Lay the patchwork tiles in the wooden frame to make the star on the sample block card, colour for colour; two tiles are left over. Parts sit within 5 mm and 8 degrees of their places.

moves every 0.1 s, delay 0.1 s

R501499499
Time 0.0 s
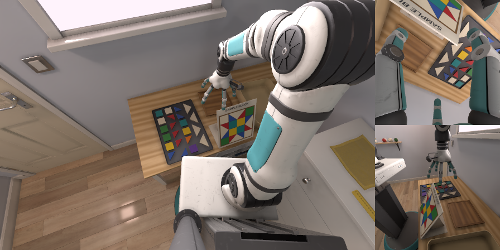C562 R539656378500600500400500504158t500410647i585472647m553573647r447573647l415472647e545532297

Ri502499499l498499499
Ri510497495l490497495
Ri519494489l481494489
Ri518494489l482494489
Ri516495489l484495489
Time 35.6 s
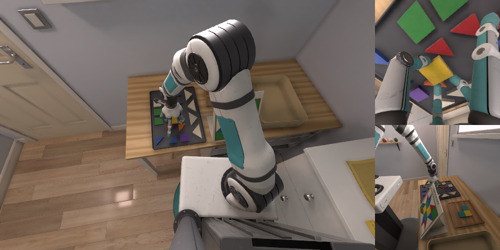C562 R482691363499600499599501513053t500466647i605466636m520528647r480528647l396466636e516547312

R555497538501501499500
R555498538501502499500
R555499539
R555500539500501499500
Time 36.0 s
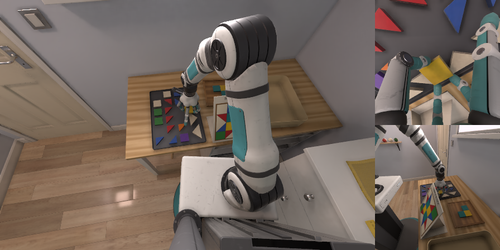C562 R503690378500600500599500511053t500466647i605466636m520528647r480528647l396466636e528548319

R554500539500502500500
R554501538
R554501538501501499500
R552502536501501499500
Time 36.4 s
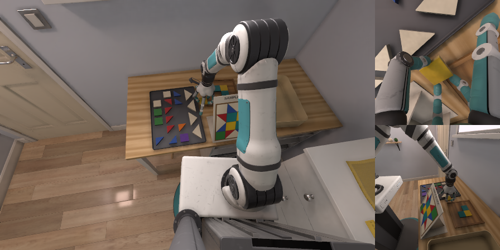C562 R529691397499600499600501509053t500466647i605466636m520528647r480528647l396466636e539554328

R547503532
R537503525501501500500
R524504517
R513504509500501499500
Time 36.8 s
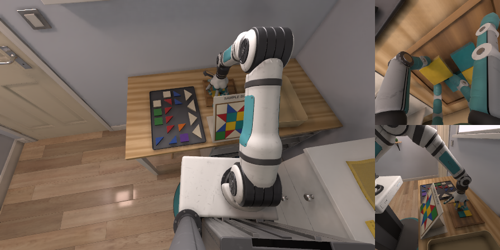C562 R547692410500600500600500508053t500466647i605466636m520528647r480528647l396466636e548561335

hold
hold
R500499499501500500500
hold
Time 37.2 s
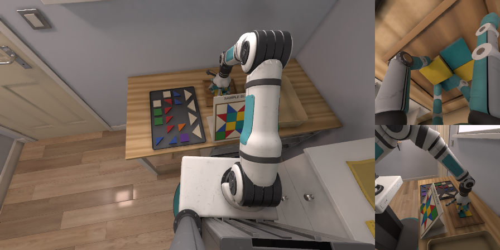C562 R552694413500600499600500506053t500466647i605466636m520528647r480528647l396466636e549564336

R501499499
R500499499500500499500
R499500499501500496500
R498501499501500493500
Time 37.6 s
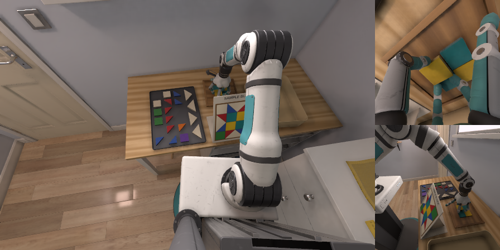C562 R552694413501600500600499506053t500466647i605466636m520528647r480528647l396466636e549564336

R497503498501500491500
R498504499501500491500
R498504499501500492500
R500503499500500494500
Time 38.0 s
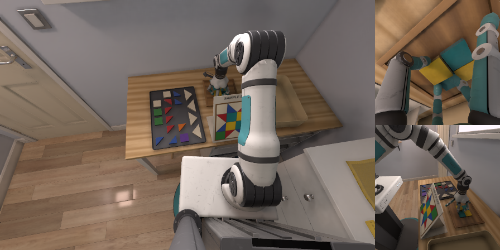C562 R551695413513599501599487506053t500466647i605466636m520528647r480528647l396466636e545564337

R502501500
R502500501t500501500i503499498m500499500l497499498
R502500500t500501500i501500500m500499500r500499500l499500500
Rt500499500m500501500r500501500
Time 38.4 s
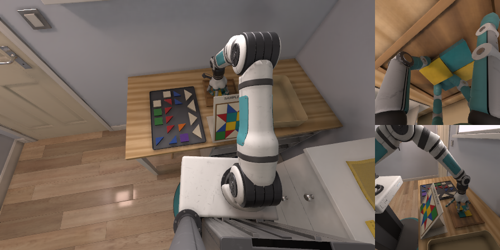C562 R551696414518598501598482506053t500465647i605466636m520528647r480528647l395466636e544566337

Ri499500501m501501500r499501500l501500501
Rt500499500m501502500r499502500
Rt500498500r498502500
Rm502502500r498502500
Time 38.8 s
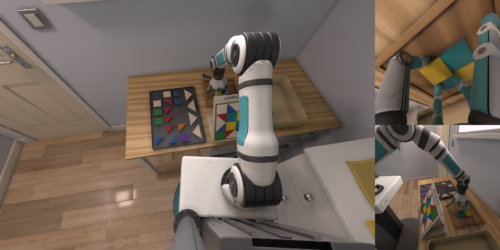C562 R551696414518598501598482506055t500464647i604466637m520528646r480529647l396466637e544566338

Rm502502500r498502500
R501498499500500503500m502502500r499501500
R502495499500500506500m501501500
R503491500500500508500i501500499l499500499
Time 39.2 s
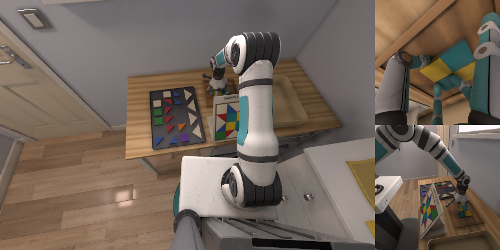C562 R551696413516599501598484506059t500463647i605466636m522530646r478531647l395466636e544566337

R504489499500500509500t500502500i508498493m500499500r500499500l492498493
R500488496499500509500t500505500m498496500r503496500
R495487491499500508500t500506500
R485488482500499505500t500506500m497496500r503496500
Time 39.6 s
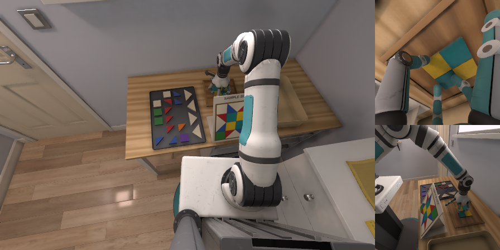C562 R551693413504600501600496506058t500464647i610464632m522530646r478530647l391464632e548563336

R475491472500498502500m497496500r503496500
R466493463t500501500m499499500r501499500
R462495458500498500500t500502499i499500501m499499500r501498500l501500501
R460497456500497500500t500501500i501500499l499500499
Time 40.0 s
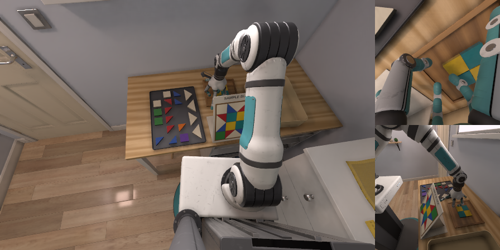C562 R541689402500600500600500508047t500470647i612464630m519526646r481526647l388464630e544555329

R460499455499497500500t500502500
R460501456499498500500t500502500i499500501m499499500l501500501
R461503456500498501500t500499500i502499498m499498500r501499500l498499498
R464505459500498501500t500499500
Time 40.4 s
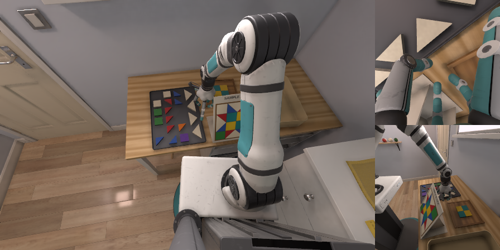C562 R524688384501600500599499512045t500472647i611464631m518525646r482525647l389464631e536547320

R468507464499498501500i502500498m499499500l498500498
R477509474499498500500
R487511484
R495508492
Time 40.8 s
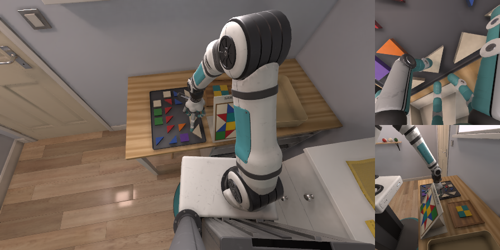C562 R510692369501600500599499515043t500471647i613464629m517524646r482524647l387464629e529544315

R499502497500500501500
hold
hold
R501503499
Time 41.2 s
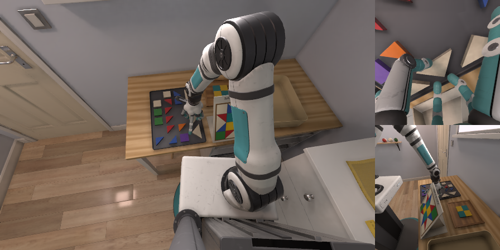C562 R508694367500600500599500515043t500471647i613464629m517524646r482524647l387464629e528545316

R501507499
R501508499
R501507499
R501505500
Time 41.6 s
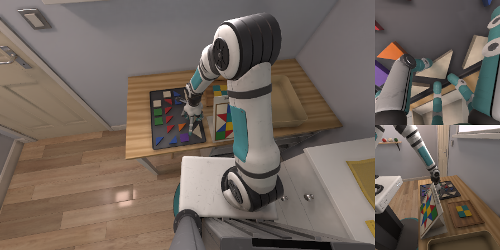C562 R508696367500600500599500515043t500471647i613464629m517524646r482524647l387464629e527547317

R501503500t500502500m499499500r501499500
R501502499t500505500m497496500r503496500
hold
Rt500505500m497496500r503496500
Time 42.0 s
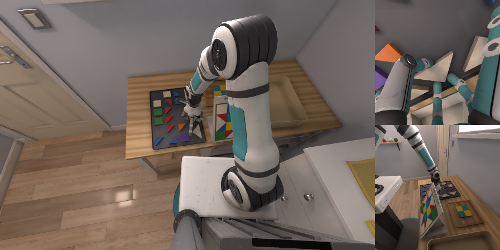C562 R508699367500600500599500515041t500472647i613464629m517523646r483523647l387464629e527548319

Rt500502499i499500501m499499499r501499499l501500501
Ri497501503l503500503
R500500499i496501504l504501504
Ri496501504
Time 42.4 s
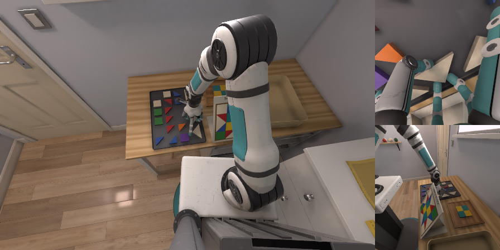C562 R508699367500600500599500515039t500474647i612464630m516522647r484522647l388464630e527548319

Ri498500502m499498499l501501501
R501497499
R501495499
R501491499
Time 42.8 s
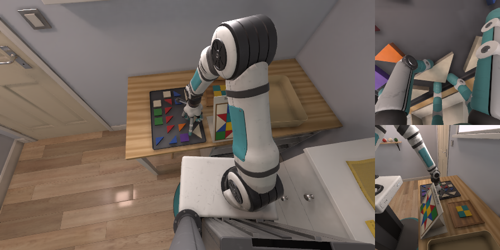C562 R508698367500600500599500515039t500474647i609464633m516522646r484523647l391465633e527548319

R501488499
R501487502
R503488508500498500500
R506491518500494500500
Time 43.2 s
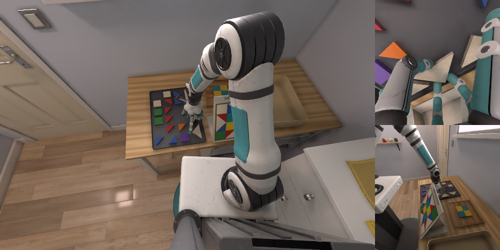C562 R508694368500600500599500516039t500474647i609464633m516522646r484523647l392465634e528545316

R509492530500489500500
R513494540500485500500
R517494547500480500500
R524495549500475500500
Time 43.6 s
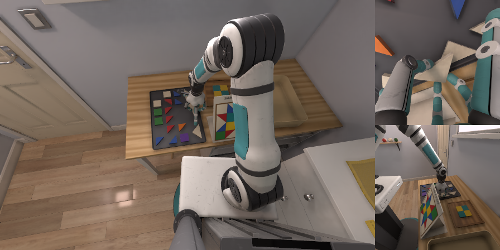C562 R513691382500600500594500533039t500474647i609464633m516522646r484523647l392465634e530548320

R530496548500470500500
R537497539501465500500
R544498527501460500500
R549499513501458500500
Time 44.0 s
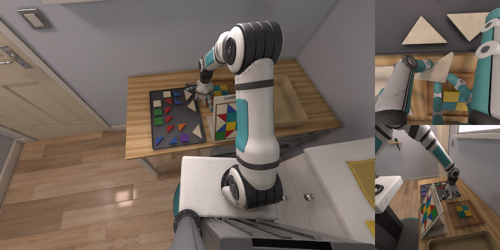C562 R526690401500600500568500573039t500474647i609464633m516522646r484523647l392465634e536555328

R553501502501457500500
R553503495500460500500
R549504492500466499500
R538505492500474499500
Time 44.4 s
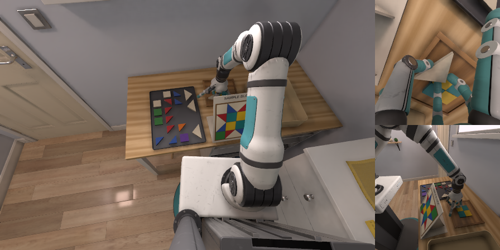C562 R546691402499600500521500598039t500474647i609464633m516522646r484523647l392465634e547556330

R525506495500483500500
R514506497500491500500
hold
hold
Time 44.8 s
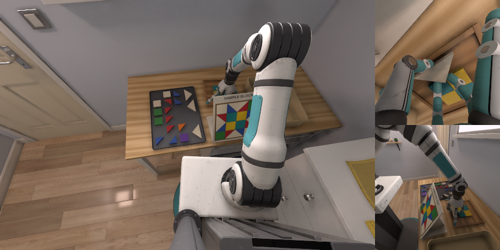C562 R558693400500600500493500600039t500474647i609464633m516522646r484523647l392465634e552556330

hold
Rm498499499l499499499
hold
R501500499502500500500
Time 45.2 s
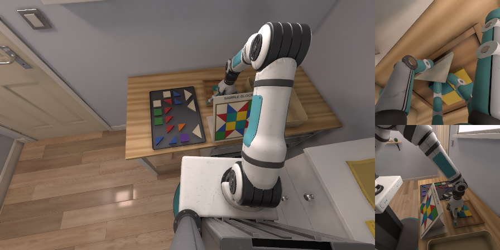C562 R558693400500600500493500600039t500474647i609464633m516523646r484523647l392465634e552556330

R501502499503500500500
R501502498504500500500
R501503498505500501500
R501503498505500501500
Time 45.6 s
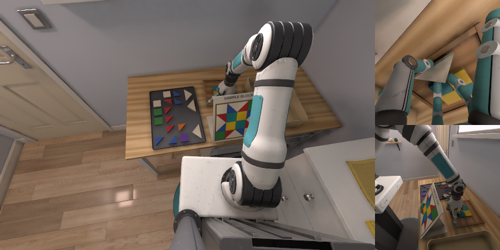C562 R558694400500600505493495600039t500474647i609464633m516523646r484523647l391465633e552556330

R501503498504500500500
R501502498
R501501498m499499500
Rt500501500r501500500
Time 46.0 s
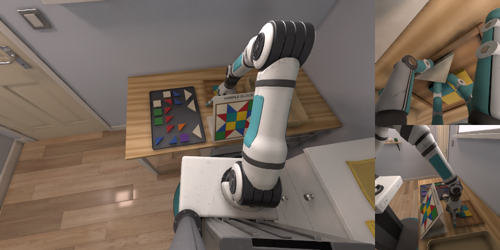C562 R558696400500600509493491599039t500474647i609464633m516523646r484523647l391465633e553555329

R501500499t500499500m500501500r500501500
Rr499501500
Rt500499500m501501500
Rt500498500m501501500r499501500
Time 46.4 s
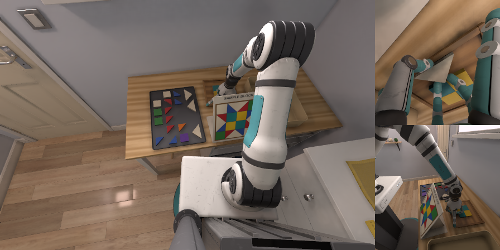C562 R558696400500600509493491599041t500473647i609464633m516524646r483524647l391465633e553555329

Rm501501500r499501500
Rt500497500
R500498499499500500500m500499500
R500495500497500500500m500499500
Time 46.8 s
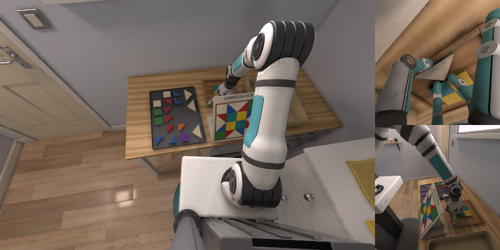C562 R558696400500600509493491599044t500471647i609464633m517525647r482524647l391465633e553555329

R500492501496500500500i501500499l499500499
R500490500496500500500i503499498r501499500l497499498
R497489499496496500500t500501500i503499497l497499497
R491487498496491500500
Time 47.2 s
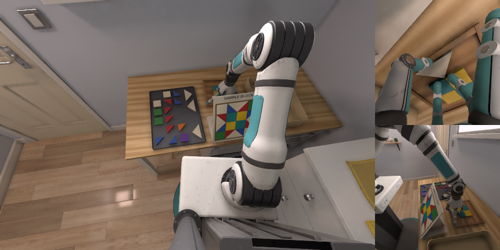C562 R558693400500600503492497600044t500470647i609464632m517524647r482524647l391464632e552555329

R480488496498481499500i503499497l497499497
R469490493499472500500
R460494491500464500500
R456496491500458500500
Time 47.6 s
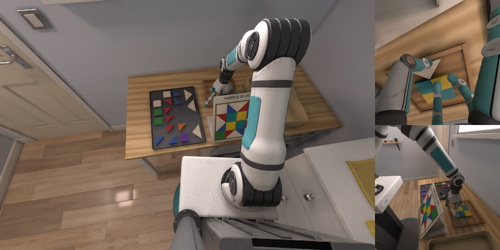C562 R547689398500600500460500592042t500471647i612463629m517524647r483524647l387463629e548553327

R453497491500456500500
R453499490500456500500
R453501490500456501500
R454503490500456501500
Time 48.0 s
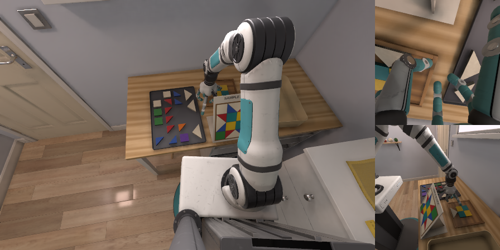C562 R527688394501600500412500548042t500471647i613463629m517524647r483524647l387463629e539551325

R458505491500460500500
R463507492500465500500
R474509494500475501500
R485510496500485501500
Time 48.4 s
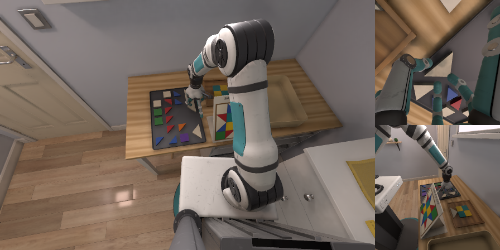C562 R510691391501600500400501494042t500471647i613463629m517524647r483524647l387463629e530553325

R494507497
R498502498500498500500
hold
hold
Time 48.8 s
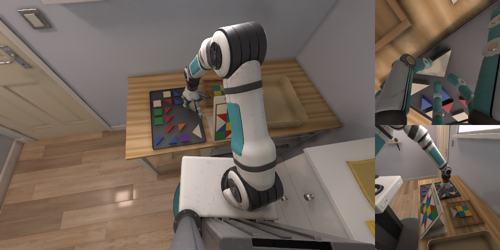C562 R507694390501600500401501484042t500471647i613463629m517524647r483524647l387463629e527555326

R501502500
R501506500
R501508499
R501508499
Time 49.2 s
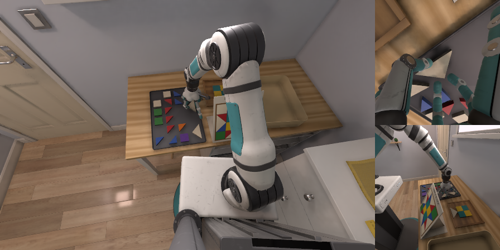C562 R507696391500600500401500484042t500471647i613463629m517524647r483524647l387463629e527556327

R501505499
R501503500t500502500m499499500r501498500
R501501499t500505500m497496500r503496500
R501500499t500505500r503496500
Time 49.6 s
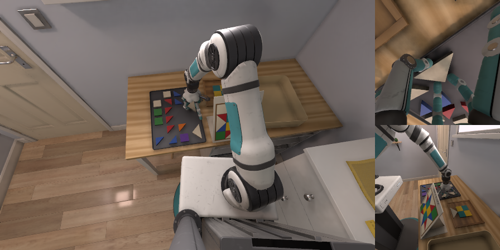C562 R507698391500600500401500485041t500472647i613463629m517523647r483523647l387463629e527557328

R501500499t500501500m497496500r503496500
Rt500502499i499501501m499499499r501498499l502500502
Ri497501503l503501503
Ri496501504l504501504
R501499499l502501502
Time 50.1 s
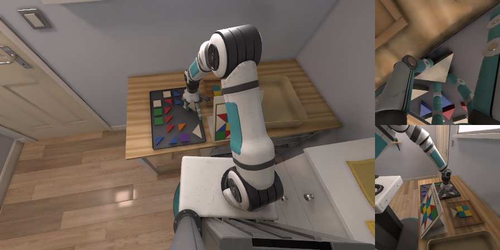C562 R507699391500600500401500485038t500473647i612464630m516522647r484521647l388463630e527557328

R501496499
R501493499t500502499i499500500
R501489499
R501486500
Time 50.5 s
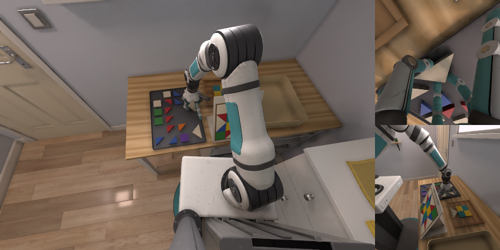C562 R507697391500600500401500485038t500473647i609464633m516522647r484522647l391464632e527557328

R505487502
R512490506500501500500
R523492514
R534493520500501501500
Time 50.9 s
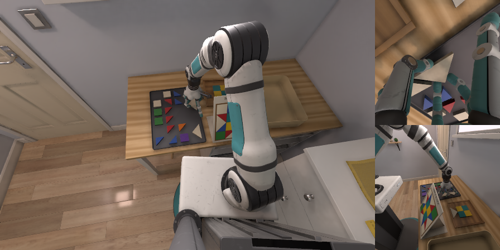C562 R509693392500600500401500485038t500473647i605466636m516522647r484522647l391465633e529554326

R544494524500502501500
R550495527500502500500
R554496527500502499500
R555497525500502499500
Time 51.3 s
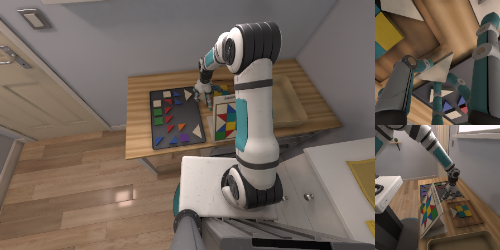C562 R526690402499600500401499487038t500473647i605466636m516522647r484522647l391465633e537556330

R555498523500502500500
R556499522501502500500
R557501521501502500500
R556502519
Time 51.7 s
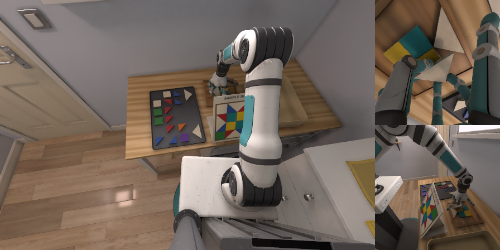C562 R550690413499600500400499490038t500473647i605466636m516522647r484522647l391465633e549562335

R551503516500501499500
R544503513500502499500
R530505508
R518506504
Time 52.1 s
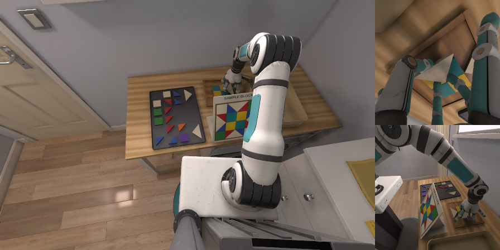C562 R572692420500600499400500492038t500473647i605466636m516522647r484522647l391465633e559569339

R508504502r502499499
hold
hold
R500499498501500500500
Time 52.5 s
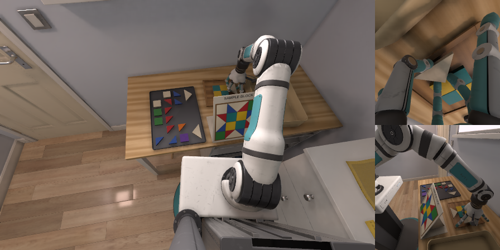C562 R577694422500600499400500493038t500473647i605466636m516522647r484522647l391465633e561572340

hold
R500499499
hold
hold
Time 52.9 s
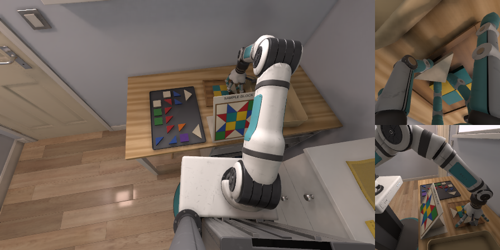C562 R577694421500600500400500493039t500473647i605466636m516522647r484522647l391465633e561571340

hold
R500499499
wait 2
R500500499500500502500
R501501499500501503500
R502502499500501504500
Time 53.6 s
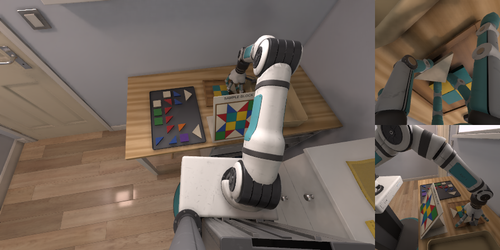C562 R576694421498600500400498493039t500473647i605466636m516522647r484522647l391465633e561572340

R502503499500500505500
R502503499500500505500
R501503500500500504500
R501502500
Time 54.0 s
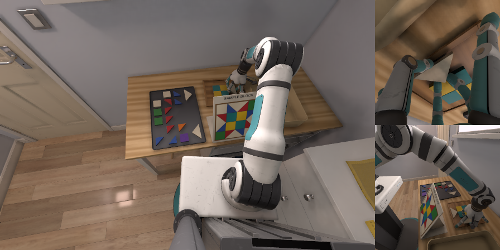C562 R577696421492600500401492494039t500473647i605466636m516522647r484522647l391465633e564573340

Ri504499497r501499499
R501500498t500501500i501500499m500499500
Rt500499500i500500501m500501500r500501500
Ri499500501
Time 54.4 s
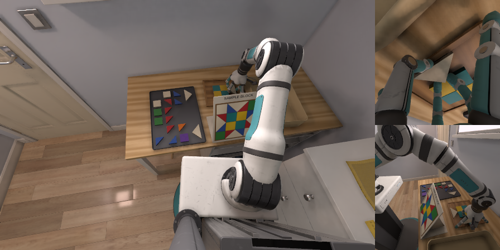C562 R577696421491600500401491494039t500473647i606465635m516522647r484522647l391465633e564574340

Rt500498500i498500501m501501500r499501500
Ri499500500m501501500r499501500
Rt500497500m501502500r499502500
Rm501501500
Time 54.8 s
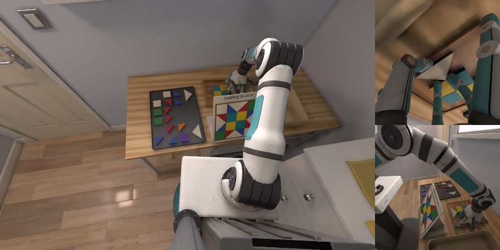C562 R577696421491600500401491494042t500472647i604466637m517524647r483523647l391465633e564574340

R500499499i502500499r499501500
R500497499500500498500t500498500i502499499
R499494499500500496500
R499491499500500495500t500500501i501500499
R497490500500500496500t500501500i503499497l498499498
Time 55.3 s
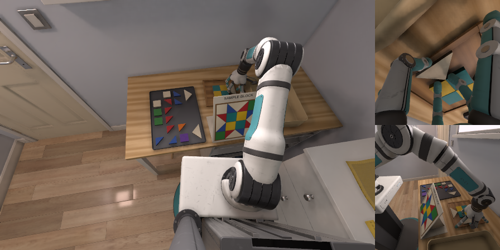C562 R577695421494600500400494494045t500469647i607465635m518525647r483525647l391465633e563573340

R492489500500500496500i505499496l497499497
R483489498500499497500i504499497
R469489496i504499497l497499497
R456490493i504499496l496499496
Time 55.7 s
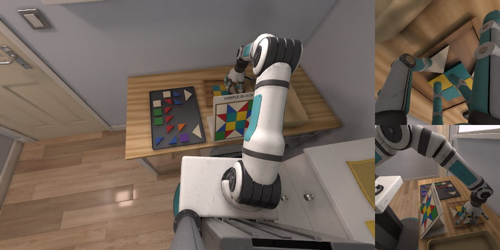C562 R573691421499600500400499493045t500470647i608465634m518524647r482525647l390464632e560570339

R447491487i504499496
R444491482500499500500r500499500
R444492476
R446493471500499500500
